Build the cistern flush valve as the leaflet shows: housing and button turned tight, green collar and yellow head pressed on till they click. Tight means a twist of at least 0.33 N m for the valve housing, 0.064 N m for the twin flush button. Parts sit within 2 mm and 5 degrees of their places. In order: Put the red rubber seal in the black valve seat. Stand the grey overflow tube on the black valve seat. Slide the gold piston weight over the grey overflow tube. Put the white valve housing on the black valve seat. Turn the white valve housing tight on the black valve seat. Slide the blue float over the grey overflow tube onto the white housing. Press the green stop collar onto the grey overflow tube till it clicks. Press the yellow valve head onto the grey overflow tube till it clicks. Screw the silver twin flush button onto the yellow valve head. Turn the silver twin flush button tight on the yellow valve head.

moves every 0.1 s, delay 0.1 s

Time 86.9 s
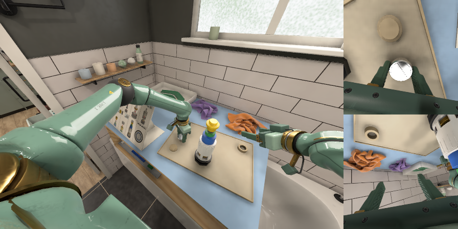C540 R583585330484557580402500480075e619571221 L515635363500600500460500592047e458543337

L500500500500500500490
L500500500500500500490
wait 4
R485498496504497501500 L500491500
R471496491508493502500 L500480499
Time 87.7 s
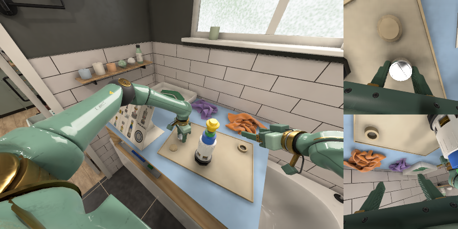C540 R583585330484557581402500480075e619571221 L515634363500600500461500592047e458544337

R462495486512491503500 L501466498
R458494483513490504500 L502457496500500501500e495470499
R456494482514489505500 L504450494
R457494483514489506500 L505448493
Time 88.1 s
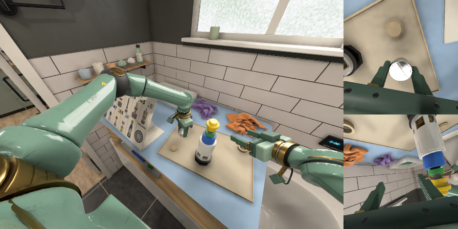C540 R566583324470542586406500467075e618577217 L516620362500600501460499592047e455535337

R456495486513490506500 L506447492
R458494491512491506500 L506448492
R467495499509492505500 L507448491
R477497508506494504500 L508449489e502469491
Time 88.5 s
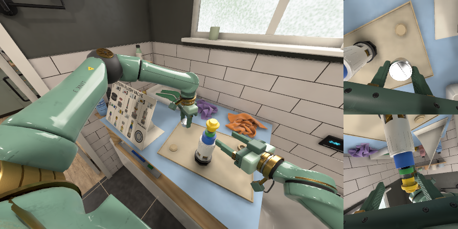C540 R549581320456523587411500454075e612586213 L519598359500600501460499592047e454523336

R481499518504497502500 L511450486
R483500525 L514452483
R485500525 L517455479e509482492
R488500521 L521460474e513485492
